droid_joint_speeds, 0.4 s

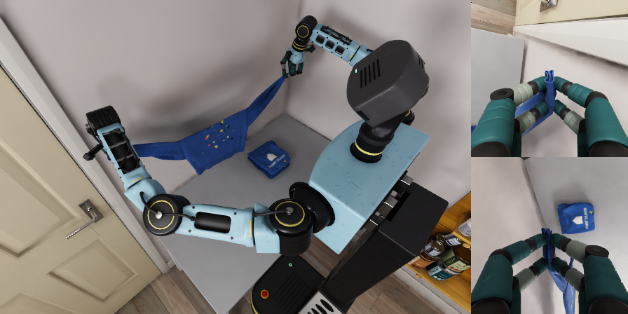R joints 91 61 -75 78 83 -94 -147, 568 -407 499, 21 0 -98, -94 29 -20, 2, tips 18 -11 129, 19 7 129, -19 9 129, -19 -8 129. L joints 80 42 -53 57 62 -85 -160, 677 385 500, 42 0 -91, 89 21 41, 0, tips 18 9 129, 19 -7 129, -19 -7 129, -19 9 131. Torso joints 940. Base. Camera -25 480 1146, 48 -44 -76, -69 -72 -2

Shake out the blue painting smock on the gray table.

[-0.42, 0.11, -0.22, 0.15, -0.06, 0.60, 0.07, 1.00, 0.000, 0.000, 0.000, 0.000, 0.000, 0.000, 0.000, 0.000, 0.000, 0.000, 0.000, 0.000, -0.51, 0.06, -0.03, 0.09, -0.04, 0.49, 0.06, 1.00, 0.000, 0.000, 0.000, 0.000, 0.000, 0.000, 0.000, 0.000, 0.000, 0.000, 0.000, 0.000, -0.003, 0.000, 0.000, 0.000]
